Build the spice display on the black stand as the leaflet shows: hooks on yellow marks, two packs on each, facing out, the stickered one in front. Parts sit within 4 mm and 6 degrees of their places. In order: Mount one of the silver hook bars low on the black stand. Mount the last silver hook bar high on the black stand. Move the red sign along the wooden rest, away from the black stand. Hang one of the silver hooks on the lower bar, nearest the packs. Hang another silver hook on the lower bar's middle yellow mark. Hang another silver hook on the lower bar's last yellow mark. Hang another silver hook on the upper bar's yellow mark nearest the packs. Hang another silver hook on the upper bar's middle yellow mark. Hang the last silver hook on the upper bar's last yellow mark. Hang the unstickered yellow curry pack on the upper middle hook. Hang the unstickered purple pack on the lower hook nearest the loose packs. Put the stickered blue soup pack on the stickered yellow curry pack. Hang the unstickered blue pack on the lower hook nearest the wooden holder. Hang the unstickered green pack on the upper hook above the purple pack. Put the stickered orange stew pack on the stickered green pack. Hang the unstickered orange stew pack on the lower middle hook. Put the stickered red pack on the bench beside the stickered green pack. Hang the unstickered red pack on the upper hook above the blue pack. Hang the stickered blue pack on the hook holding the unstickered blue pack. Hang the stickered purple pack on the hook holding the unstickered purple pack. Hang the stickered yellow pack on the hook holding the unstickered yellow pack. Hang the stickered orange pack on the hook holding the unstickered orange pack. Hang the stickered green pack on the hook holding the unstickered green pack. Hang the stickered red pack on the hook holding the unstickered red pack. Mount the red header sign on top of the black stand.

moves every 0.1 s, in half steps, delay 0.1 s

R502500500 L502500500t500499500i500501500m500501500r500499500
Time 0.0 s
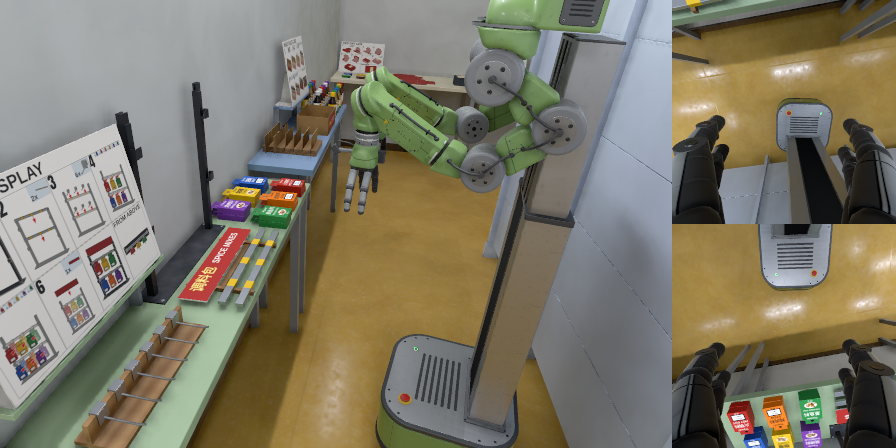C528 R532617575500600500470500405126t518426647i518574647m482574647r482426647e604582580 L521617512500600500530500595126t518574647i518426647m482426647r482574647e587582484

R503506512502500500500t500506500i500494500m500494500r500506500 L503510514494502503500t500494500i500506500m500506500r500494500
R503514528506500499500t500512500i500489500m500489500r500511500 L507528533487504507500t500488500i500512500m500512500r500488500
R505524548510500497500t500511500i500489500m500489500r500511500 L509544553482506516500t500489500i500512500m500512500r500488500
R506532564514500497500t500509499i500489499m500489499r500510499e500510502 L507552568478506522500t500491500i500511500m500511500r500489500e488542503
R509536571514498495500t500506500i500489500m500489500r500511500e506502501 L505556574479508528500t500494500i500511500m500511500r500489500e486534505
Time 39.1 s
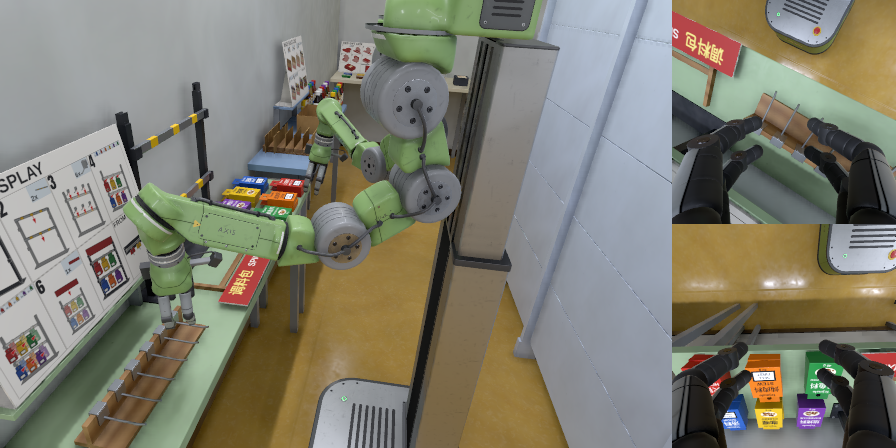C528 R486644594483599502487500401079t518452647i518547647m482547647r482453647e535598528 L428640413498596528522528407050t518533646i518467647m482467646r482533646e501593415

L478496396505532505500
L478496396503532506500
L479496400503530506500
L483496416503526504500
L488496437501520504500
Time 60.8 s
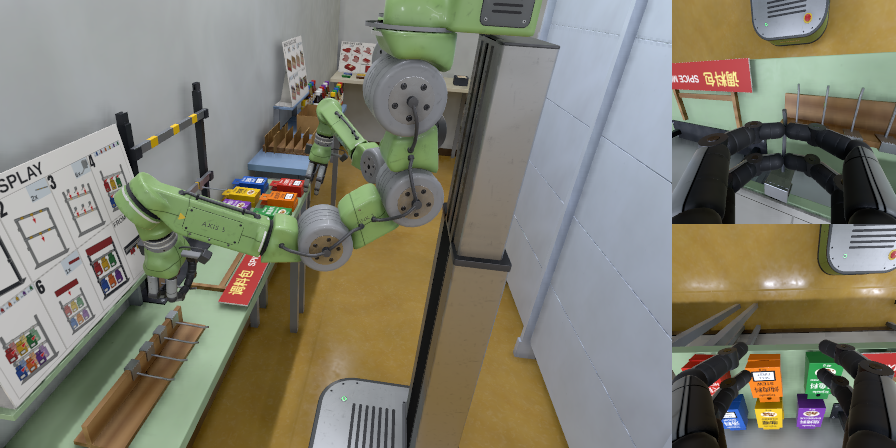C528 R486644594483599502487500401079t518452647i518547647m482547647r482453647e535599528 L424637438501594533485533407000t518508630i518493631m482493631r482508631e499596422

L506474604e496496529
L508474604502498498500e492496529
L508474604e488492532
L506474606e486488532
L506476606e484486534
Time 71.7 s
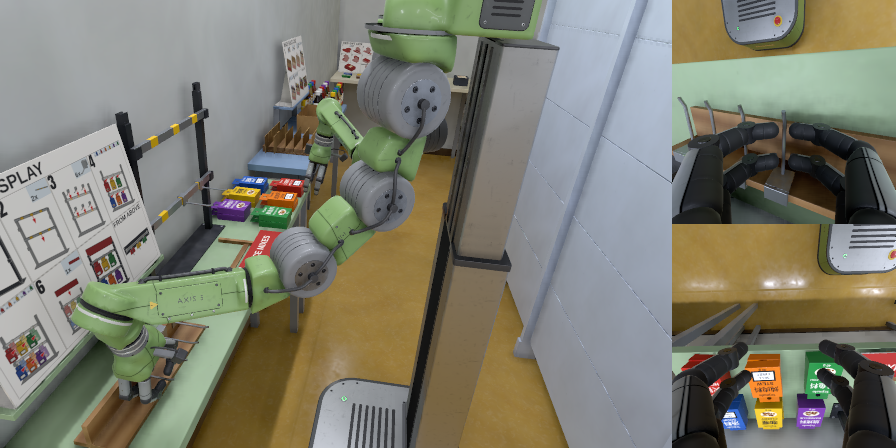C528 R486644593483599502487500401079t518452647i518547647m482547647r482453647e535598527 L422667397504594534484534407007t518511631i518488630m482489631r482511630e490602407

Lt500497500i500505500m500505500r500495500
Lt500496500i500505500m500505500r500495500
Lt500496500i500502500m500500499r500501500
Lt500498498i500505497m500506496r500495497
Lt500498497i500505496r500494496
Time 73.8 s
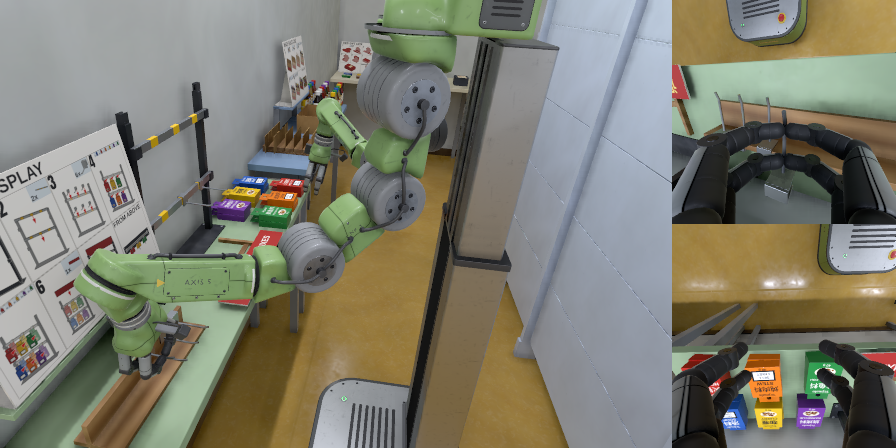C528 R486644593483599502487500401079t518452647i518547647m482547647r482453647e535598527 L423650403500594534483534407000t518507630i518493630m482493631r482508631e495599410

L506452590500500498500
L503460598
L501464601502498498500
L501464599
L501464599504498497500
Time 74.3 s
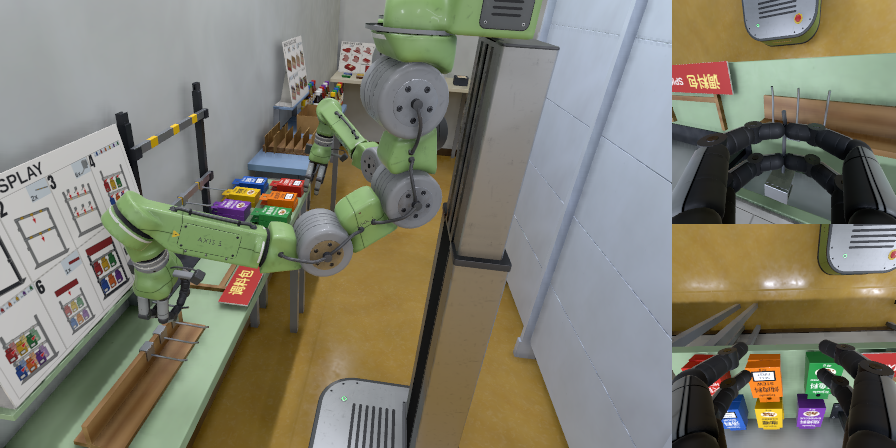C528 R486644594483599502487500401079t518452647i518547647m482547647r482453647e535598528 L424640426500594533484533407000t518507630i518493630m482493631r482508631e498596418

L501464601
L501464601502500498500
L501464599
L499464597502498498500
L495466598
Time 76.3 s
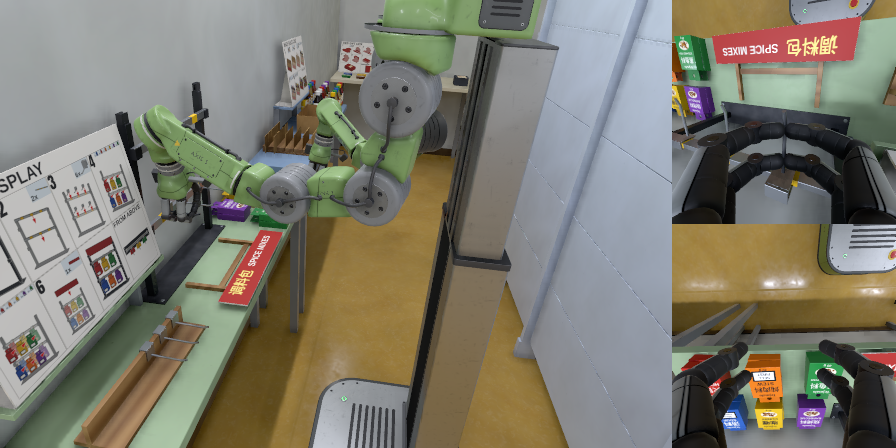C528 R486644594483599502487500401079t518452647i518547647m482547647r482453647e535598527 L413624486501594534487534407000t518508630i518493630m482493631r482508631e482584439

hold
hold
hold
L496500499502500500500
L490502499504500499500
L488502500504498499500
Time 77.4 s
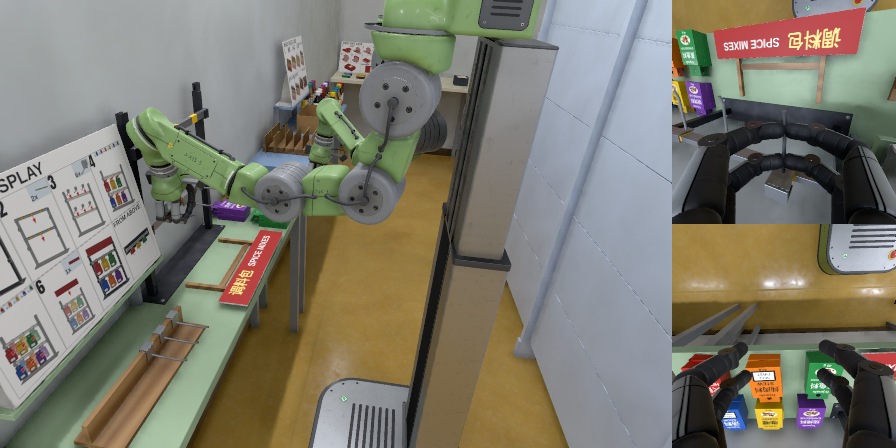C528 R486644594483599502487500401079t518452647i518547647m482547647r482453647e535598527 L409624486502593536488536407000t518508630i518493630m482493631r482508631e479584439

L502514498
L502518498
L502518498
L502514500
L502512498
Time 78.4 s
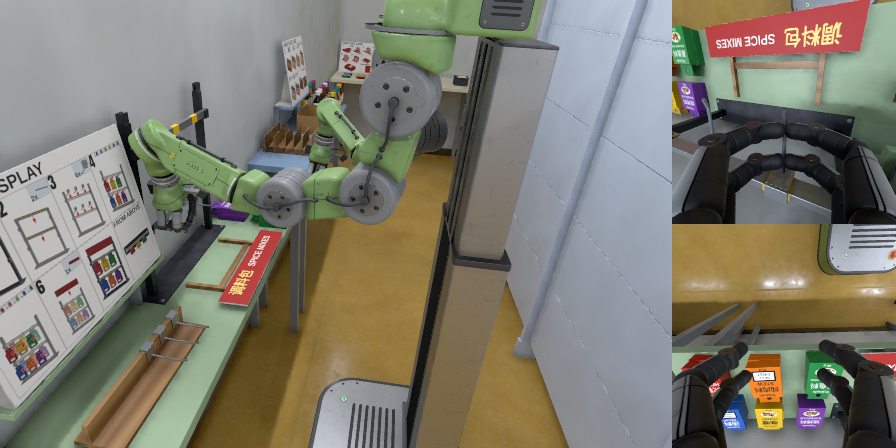C528 R486644594483599502487500401079t518452647i518547647m482547647r482453647e535598527 L409630486501593536488536407000t518508631i518493631m482493631r482508631e480586439

Lt500501500i500499500m500499500r500501500
Lt500502500
Lt500502500i500498500m500498500r500502500
Lt500503500i500497500m500497500r500503500
Lt500506500i500493500m500493500r500506500
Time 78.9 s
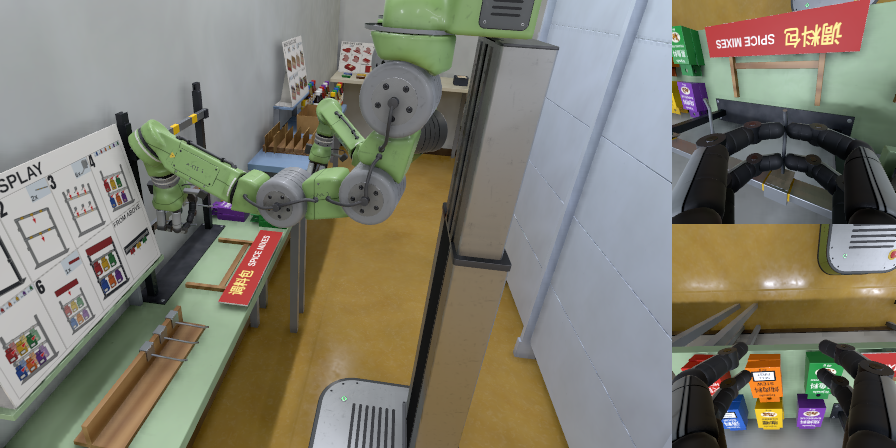C528 R486644594483599502487500401079t518452647i518547647m482547647r482453647e535598527 L409630486502593536488536407003t518510631i518491631m482491631r482509631e480586439

Li500493500r500506500
Lm500495500
hold
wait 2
L504496497
L509478489
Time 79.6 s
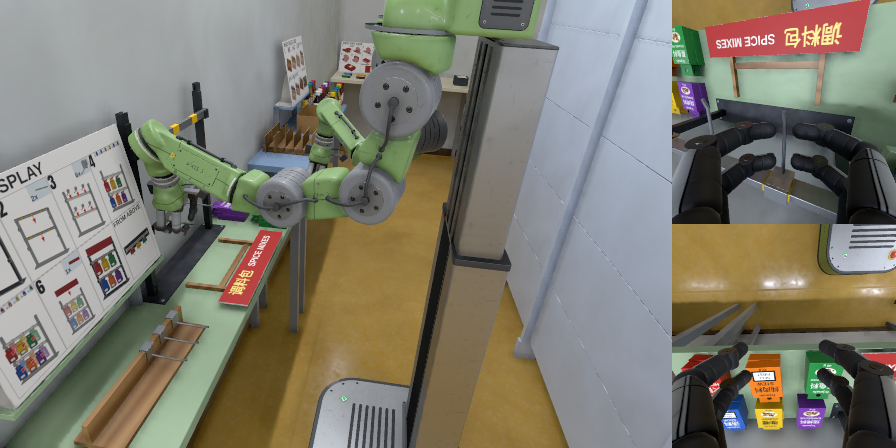C528 R486644594483599502487500401079t518452647i518547647m482547647r482453647e535598527 L409630486502593536488536407015t518515631i518485631m482485631r482515631e480586438

L517462476
L538470451500502500500
L557486432
L566500419498502498500
L565508413
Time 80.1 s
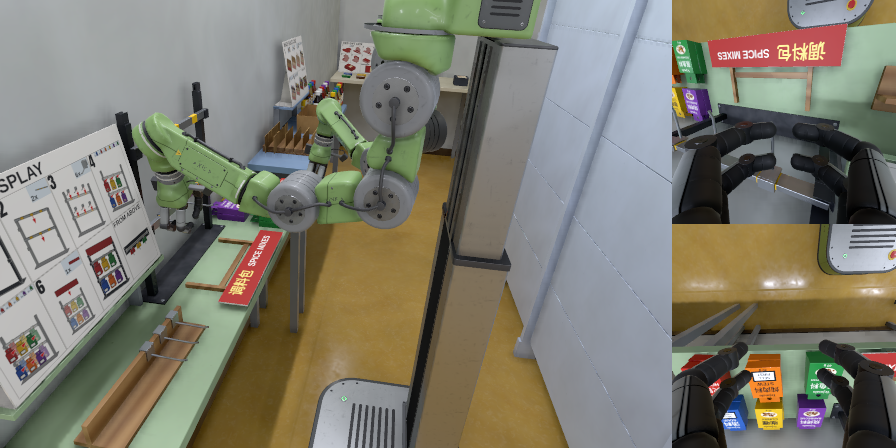C528 R486644594483599502487500401079t518452647i518547647m482547647r482453647e535598527 L418624475501593536487536407015t518515631i518485631m482484631r482515631e491588432

L552518406498504498500
L535526402
L517532401499502496500
L505536398
L499540399498502498500
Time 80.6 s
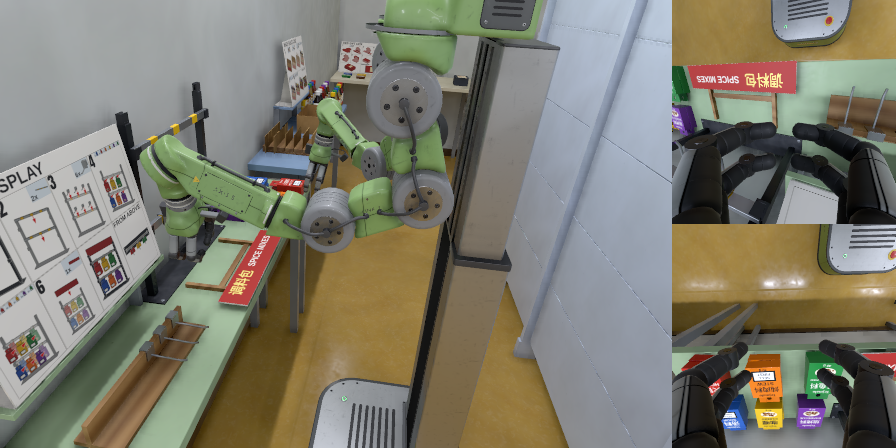C528 R486644594483599502487500401079t518452647i518547647m482547647r482453647e535598528 L428630450502594535486535408015t518515631i518485631m482484631r482515631e501591423

Re500498500 L497540400e495520476
Re500496500 L497538400e491520475
L497538400
L495540402
L493544404498502500500
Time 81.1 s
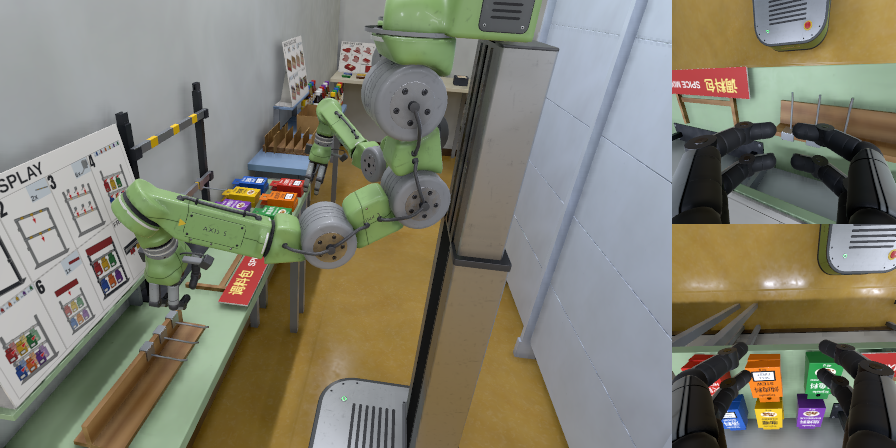C528 R486644594483599502487500401079t518452647i518547647m482547647r482453647e535598527 L426641423503594535485535408015t518515631i518485631m482484631r482515631e498595416

L491556416
L487564435
L487558461
L490544485
L496524499
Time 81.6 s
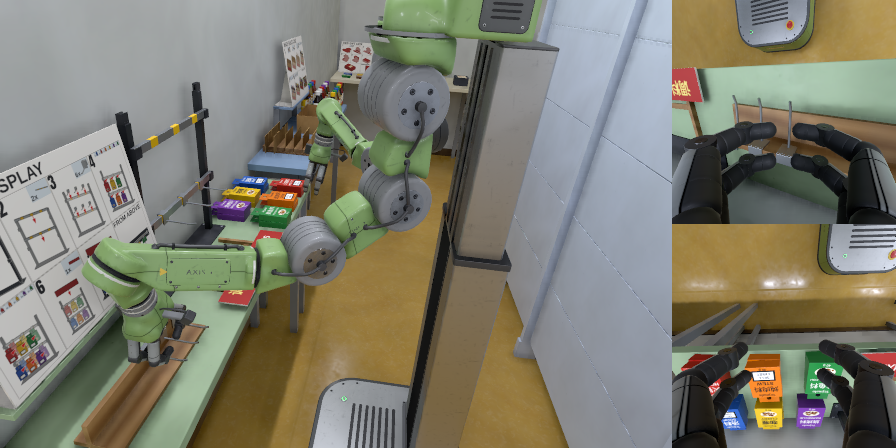C528 R486644593483599502487500401079t518452647i518547647m482547647r482453647e535598527 L423657406504594535485535408015t518515631i518485631m482484631r482515631e493599410

hold
hold
hold
hold
hold
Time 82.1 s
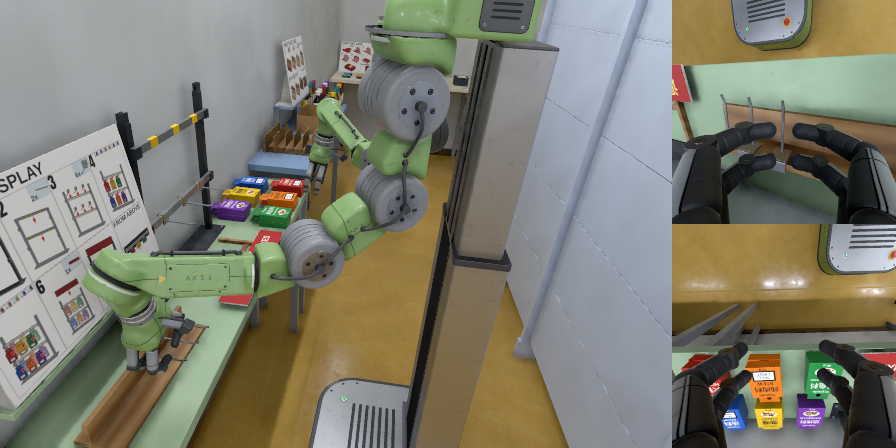C528 R486644593483599502487500401079t518452647i518547647m482547647r482453647e535598527 L423658406504594534484534407015t518515631i518485631m482484631r482515631e493600411

hold
L502498502
hold
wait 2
Re500490500 L503512506e500494502
L504526512e501498504
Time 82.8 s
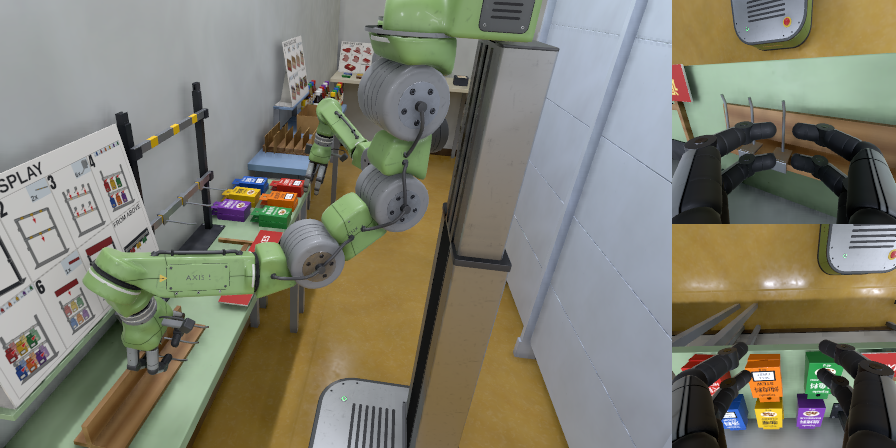C528 R486643594483599502487500401079t518452647i518547647m482547647r482453647e535597527 L423659407504594534484534407015t518515631i518485631m482484631r482515631e493600411

Re500494500 L506532511e503508506
L506530511498500500500
L503522510
L503518508
L503510504500500500500
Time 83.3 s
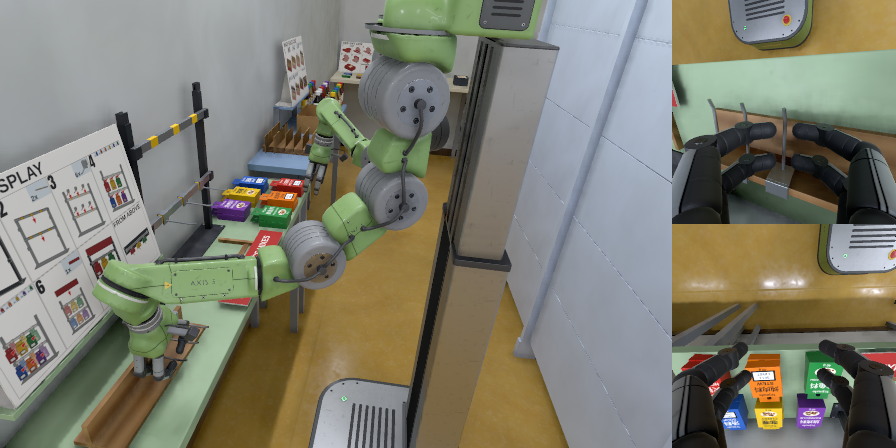C528 R486644594483599502487500401079t518452647i518547647m482547647r482453647e535597527 L423666410504594533484534407015t518515631i518485631m482484631r482515631e494602412

hold
hold
Lt500496500i500503500m500503500r500497500
Lt500494500i500505500m500505500r500495500
Li500505500m500505500r500495500
Lt500496500i500505500m500505500r500495500
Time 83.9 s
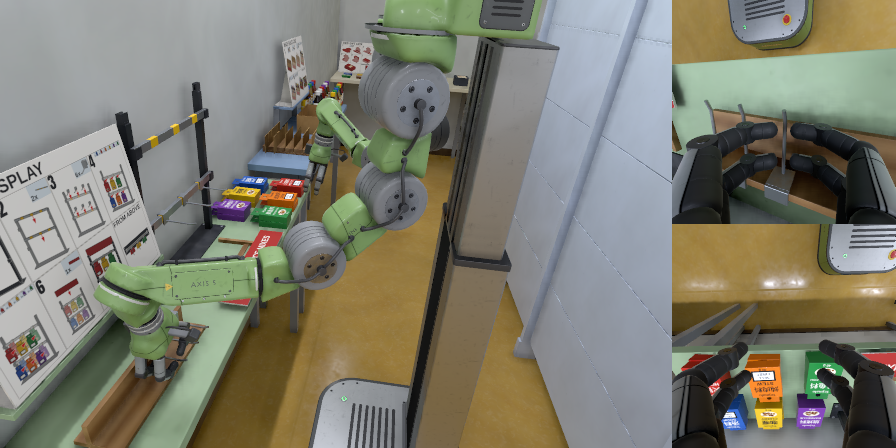C528 R486644594483599502487500401079t518452647i518547647m482547647r482453647e535597527 L424667410504594533484534407007t518511631i518488631m482488631r482512631e494602412

Lt500497500i500505500m500505500r500495500
Lt500497500i500505500m500505500r500495500
L502498500t500496500i500505500m500505500r500495500
L502494500501500504500t500498498i500505497m500505497r500495497
L502488500501500508500t500498497i500505496m500505496r500495496
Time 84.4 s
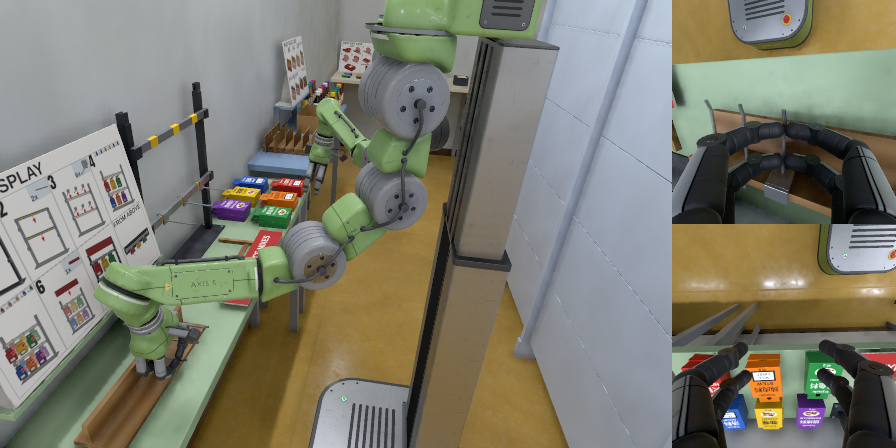C528 R486644594483599502487500401079t518452647i518547647m482547647r482453647e535597527 L423666410504594533484534407000t518507631i518493632m482492632r482508632e495602412

L502472502
L502456500501500504500m500505496r500494496
L502456500t500497498i500505497m500506496r500493496
L500466500t500496498i500506496r500492495
L500480500t500496497i500507495m500507495
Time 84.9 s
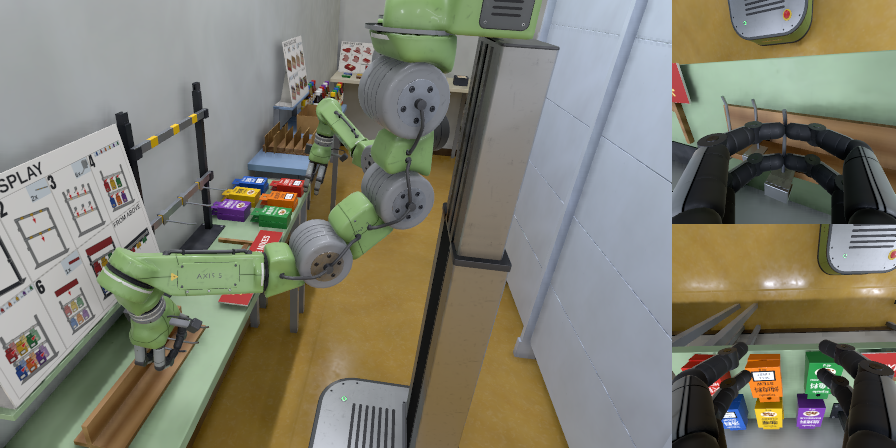C528 R486644594483599502487500401079t518452647i518547647m482547647r482453647e535597527 L424658410500594534483533407000t518508630i518493630m482493630r482508631e497600413

Lt500495497i500508495m500508495r500491494
Lm500509494r500490494
Li500509494m500510494r500489493
L502494502t500494496i500510493m500511493r500488492
L506478511
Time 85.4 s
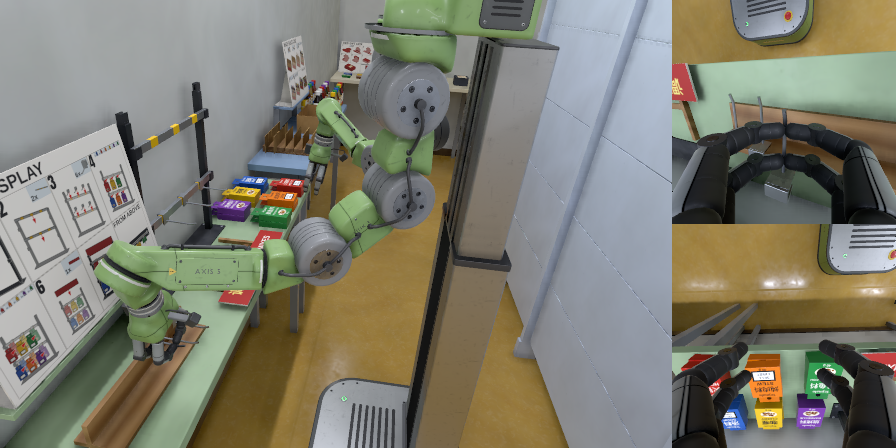C528 R486644594483599502487500401079t518452647i518547647m482547647r482453647e535597527 L423656410500594534483533407000t518508630i518493630m482493630r482508631e497600413

L509458523t500493495i500512492m500512492r500487491
L510440543
L510430561
L510430575
L509434584502500498500
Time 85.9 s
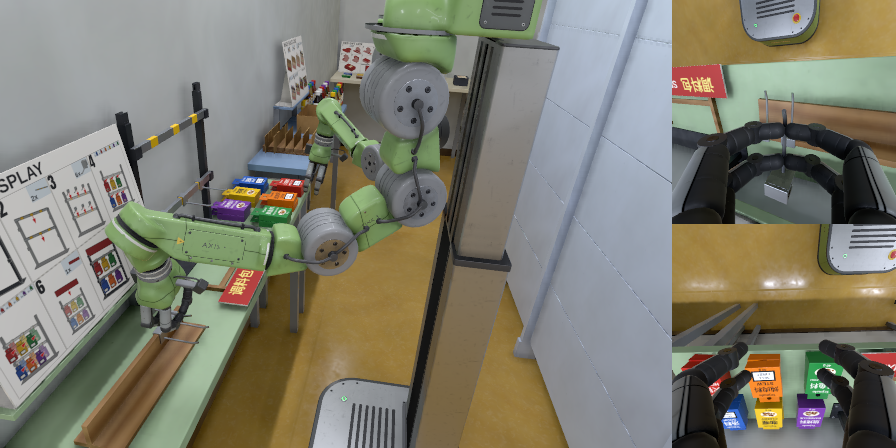C528 R486644594483599502487500401079t518452647i518547647m482547647r482453647e535597527 L426641423499594533483533407000t518508630i518493630m482493630r482508630e500595417

L507436586
L507436586
L507436586e499474520
L507436586e493476521
L507436584502500498500m500513491r500486490
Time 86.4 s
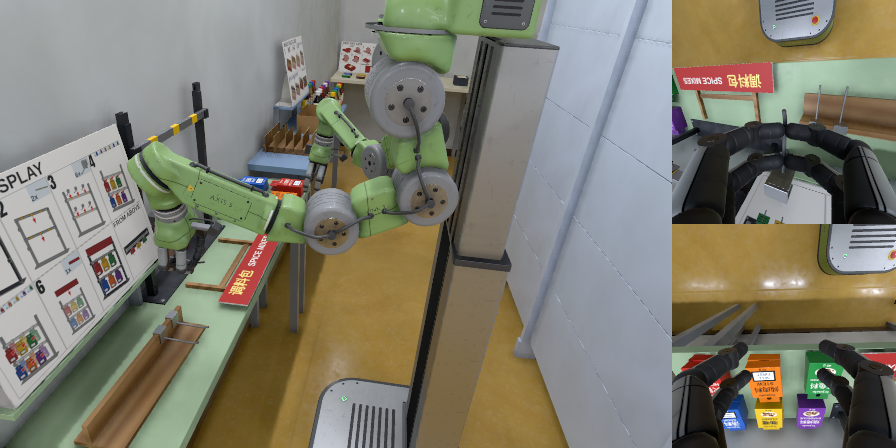C528 R486644594483599502487500401079t518452647i518547647m482547647r482453647e535596527 L427625446500594533483533407000t518508630i518493630m482493630r482508630e501588423

L507436584
L509436586
L509436584
L507436584
L505438586502498500500
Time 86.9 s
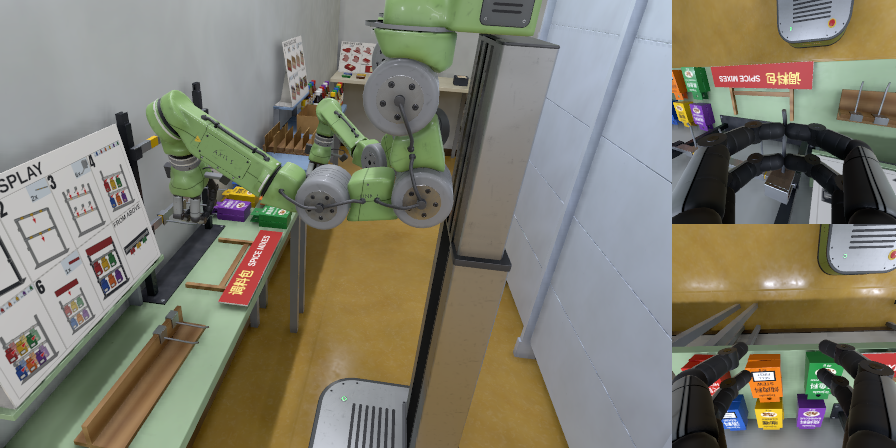C528 R486644594483599502487500401079t518452647i518547647m482547647r482453647e535596527 L429608468501594533484533407000t518508630i518493630m482493630r482508630e497578430

L503440586
L500442589
L496446589502500500500
L494450592e462468547
L492454592e460470552
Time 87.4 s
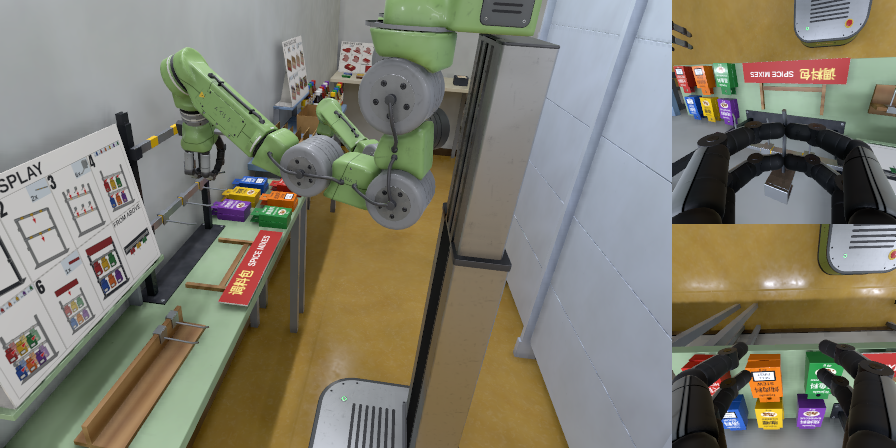C528 R486644594483599502487500401079t518452647i518547647m482547647r482453647e535596527 L428593493501594534485533407000t518508630i518493630m482493630r482508630e490568441

Re498506502 L488456594502498500500e461464556
L484460595e461462558
L482464593e460464560
L482464593e462464562
L482466593502498502500e464460563
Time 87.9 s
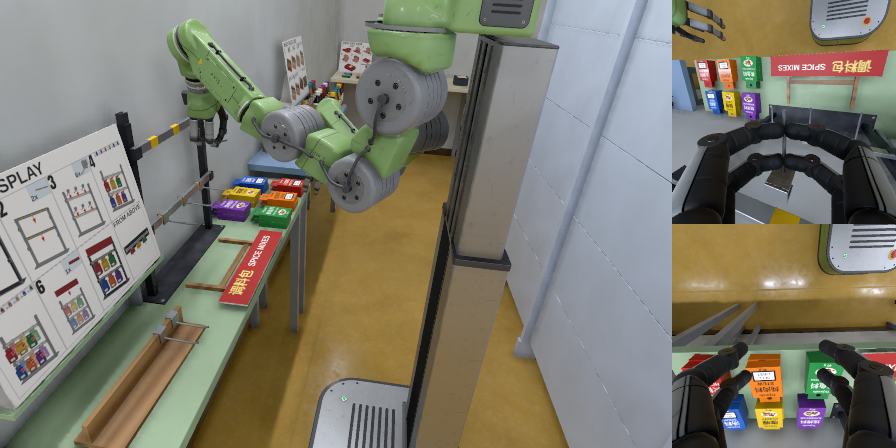C528 R486644594483599502487500401079t518452647i518547647m482547647r482453647e535597527 L424583519502594533486533407000t518508630i518493630m482493630r482508630e479557457

L482466591e466454563
L483468585502498502500e469454559
L487474566e474464546
L492482543
L494490519502500502500
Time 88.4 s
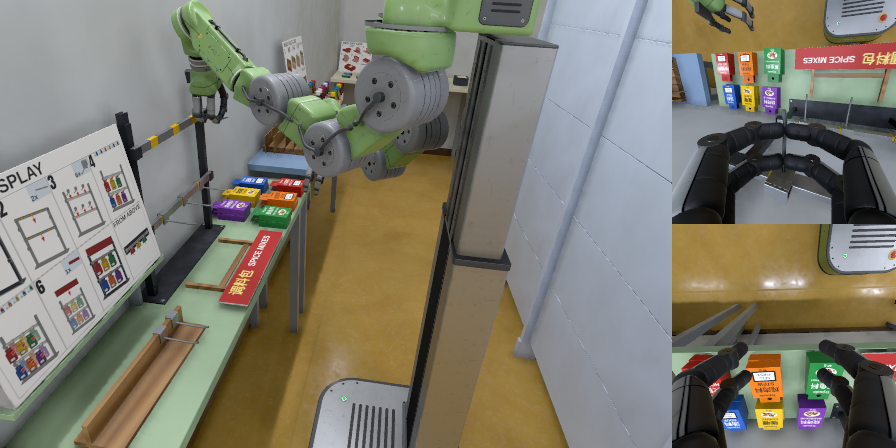C528 R486644594483599502487500401079t518452647i518547647m482547647r482453647e535597527 L420576539503594533487533407000t518508630i518493630m482493630r482508630e472545470

L498496502
hold
hold
hold
hold
hold
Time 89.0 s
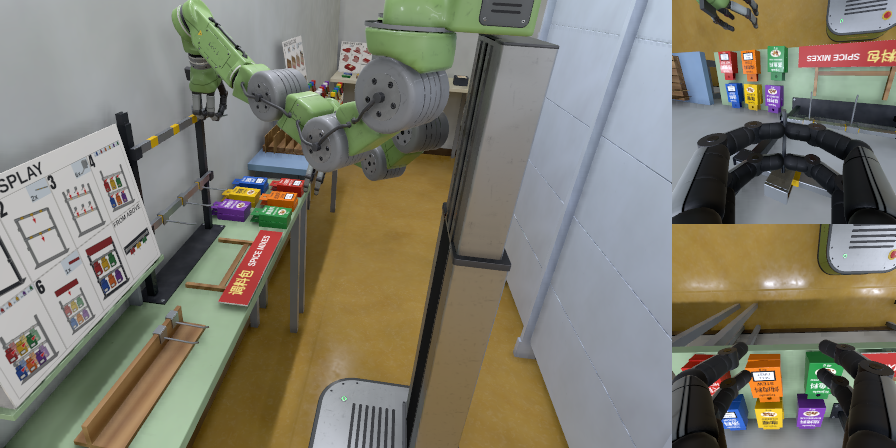C528 R486644594483599502487500401079t518452647i518547647m482547647r482453647e535597527 L419576540502594534487534407000t518508630i518493630m482493630r482508630e472545471

L503498496
hold
hold
L501498496
hold
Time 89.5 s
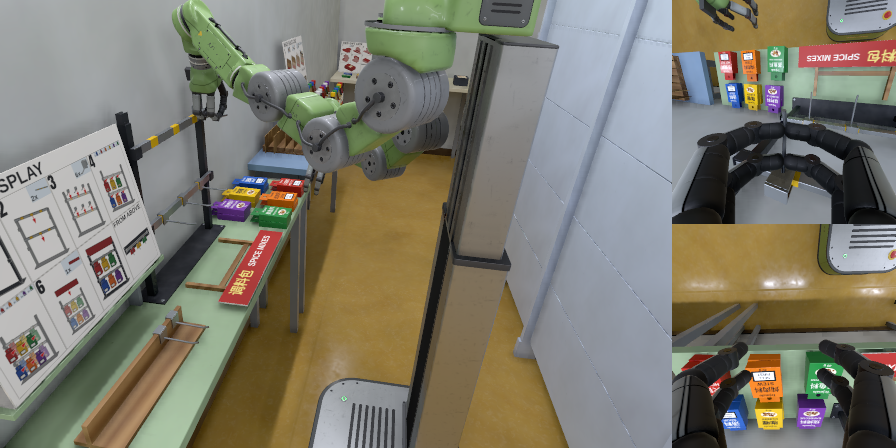C528 R486644594483599502487500401079t518452647i518547647m482547647r482453647e535597527 L419576540502594534487534407000t518508630i518493630m482493630r482508630e472545471

L497498496
L493500495504498501500
L489500495t500493497
L489500495
L492500497
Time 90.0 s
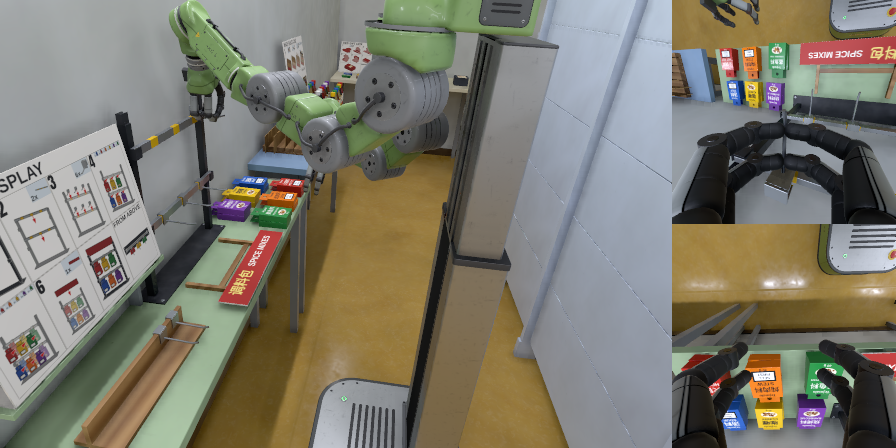C528 R486644594483599502487500401079t518452647i518547647m482547647r482453647e535597527 L417577539501593535488535407000t518507630i518493630m482493630r482508630e471546470

L496500499
L498502498
L500504498
L501510496
L501518496
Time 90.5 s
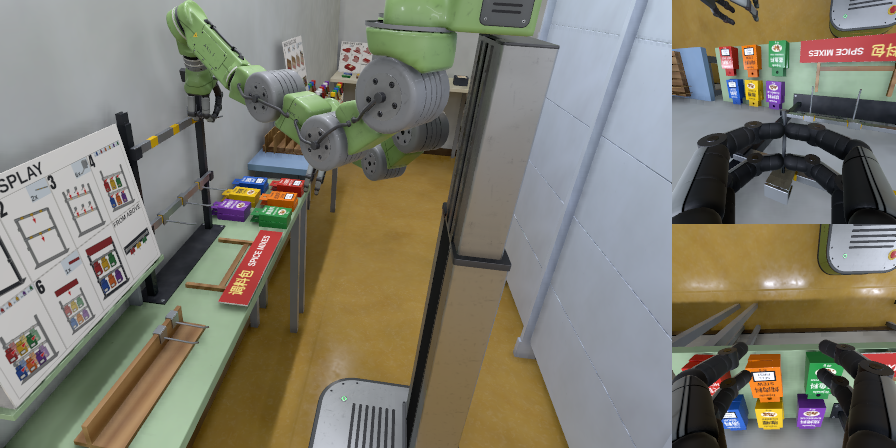C528 R486644594483599502487500401079t518452647i518547647m482547647r482453647e535597527 L416577540501593536488536407000t518507630i518493630m482493630r482508630e470546470

L499522496
L502518498
L502514498
L502510498
L501506496
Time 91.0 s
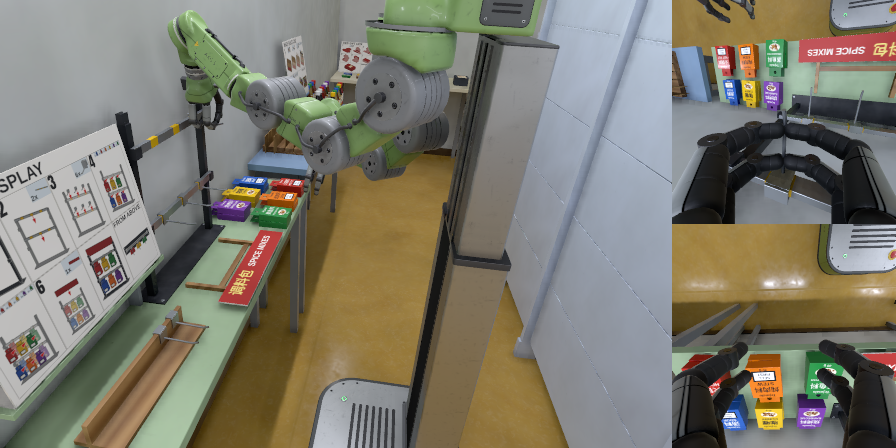C528 R486644594483599502487500401079t518452647i518547647m482547647r482453647e535597527 L416582540501593536488535407000t518507630i518493630m482493630r482508630e471549470

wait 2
L502498498
Lt500495497i500510494m500510494r500489493
Lt500498499i500504498m500504498r500496498
Lt500501500i500499500m500499500r500501500
Lt500502500
Lt500502500i500497500m500498500r500502500
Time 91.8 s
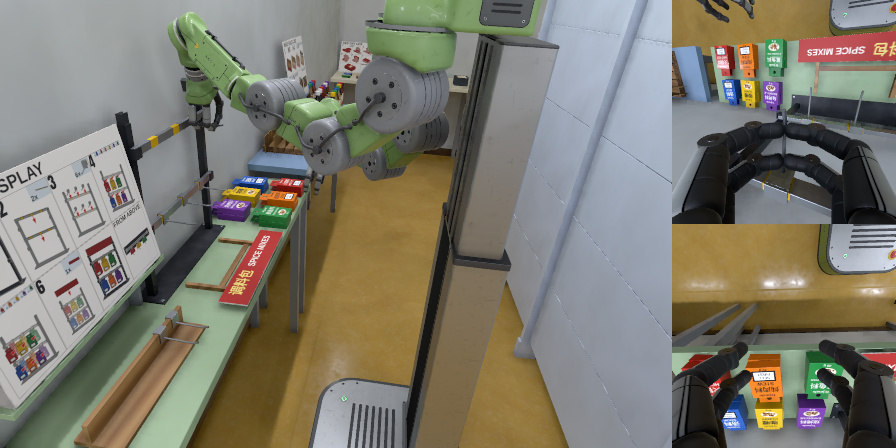C528 R486644594483599502487500401079t518452647i518547647m482547647r482453647e535597527 L416583540501593536488535407000t518508630i518493631m482492630r482508630e471550470

Lt500503500i500497500m500497500r500503500
Lt500506500i500493500m500494500r500506500
Li500494500m500494500r500506500
hold
L502498498
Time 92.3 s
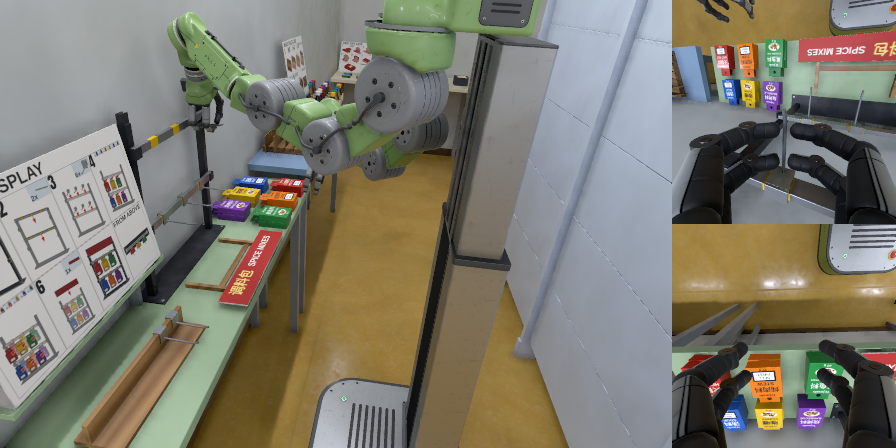C528 R486644594483599502487500401079t518452647i518547647m482547647r482453647e535597527 L416583540501593536488535407013t518515631i518486631m482486630r482514630e471550470

L503496496
L508480487
L517466474
L538480453
L560508434
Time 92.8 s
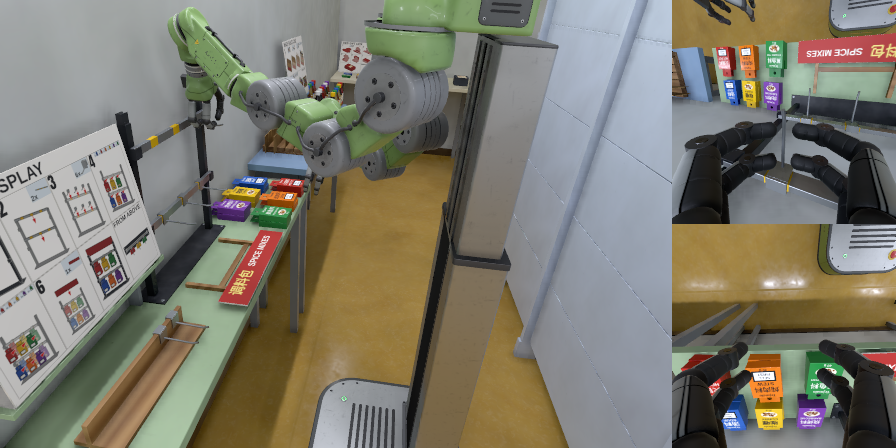C528 R486644594483599502487500401079t518452647i518547647m482547647r482453647e535597527 L418578536501593536488536407014t518515630i518485631m482485630r482515630e474551466

L568526420500502498500
L564534417
L551542414497504496500
L536548410
L520554409
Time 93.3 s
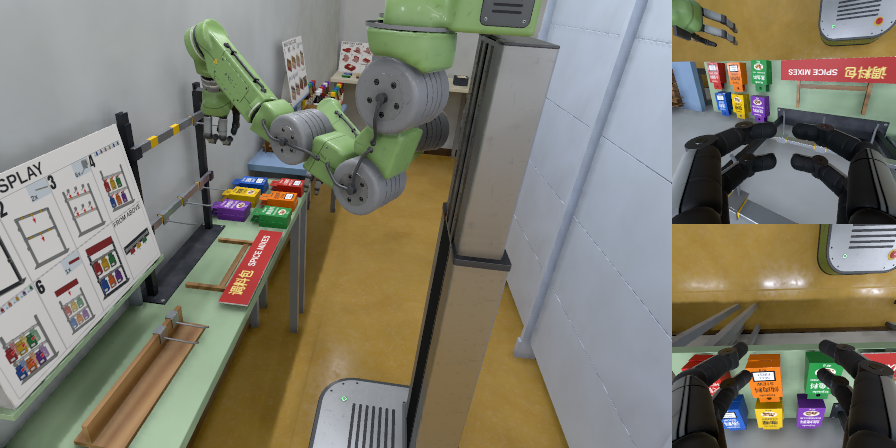C528 R486644594483599502487500401079t518452647i518547647m482547647r482453647e535597527 L433586515501593536486536408014t518515630i518485631m482485630r482515630e488565450

Re500498500 L508556408e528546450
L500558407
L495558406
L493558406498502498500
L496558408
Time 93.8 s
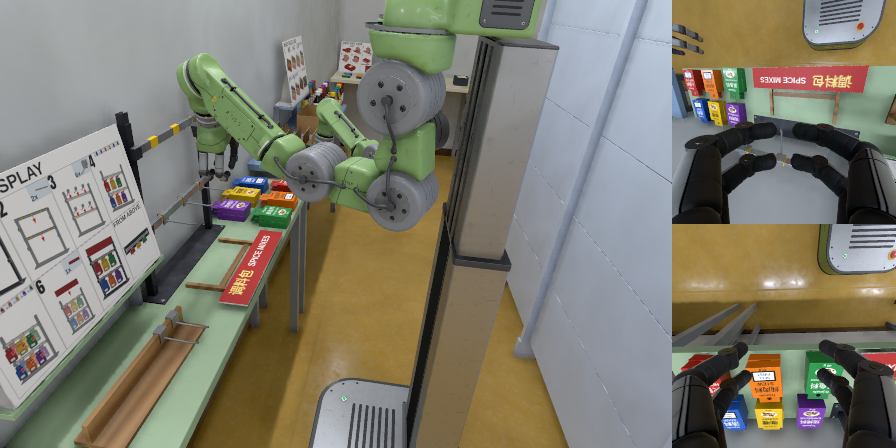C528 R486644594483599502487500401079t518452647i518547647m482547647r482453647e535596527 L434601491502593536486536408014t518515630i518485631m482485630r482515630e496576437

L496558408
L494558408
L494558410
L494556410
L494556408
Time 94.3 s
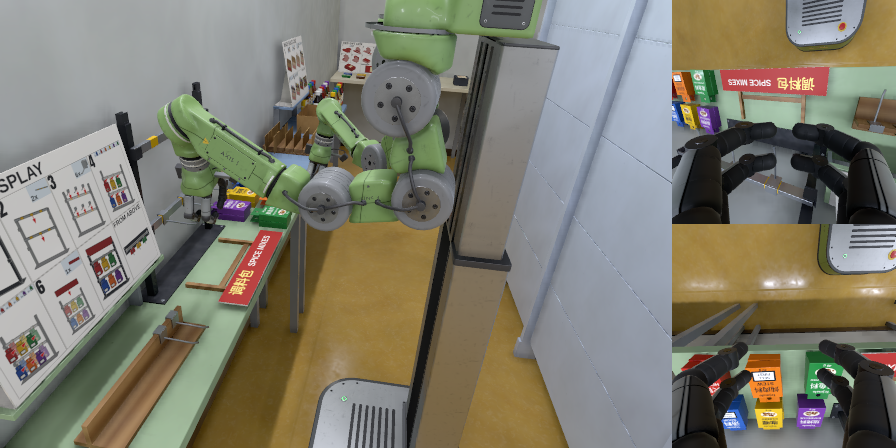C528 R486644594483599502487500401079t518452647i518547647m482547647r482453647e535596527 L432617467503593536486536408014t518515630i518485631m482485630r482515630e501584428

L496556408496500501500
L496556410
L494556412498500500500
L494556410
L494556410
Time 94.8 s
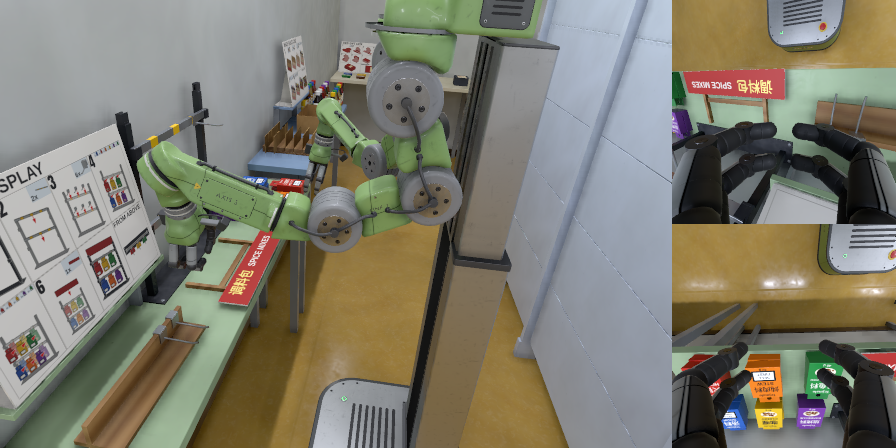C528 R486644594483599502487500401079t518452647i518547647m482547647r482453647e535596527 L430632443503594535486535407014t518515630i518485631m482485630r482515630e503591422

L494558412
L493560414498500500500
L490568427
L486572443
L488562467
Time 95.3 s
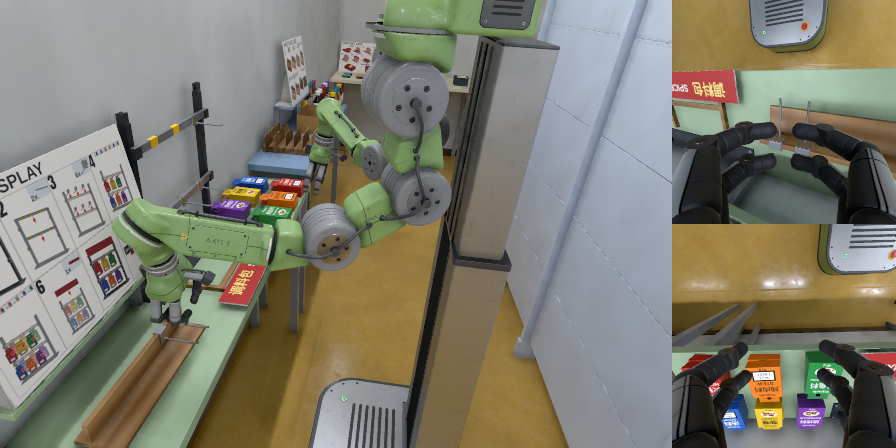C528 R486644594483599502487500401079t518452647i518547647m482547647r482453647e535596527 L427651420504594535486535408014t518515630i518485631m482485630r482515630e499597416

L490546487
L494524499
L500506502498500502500
L502498502
hold
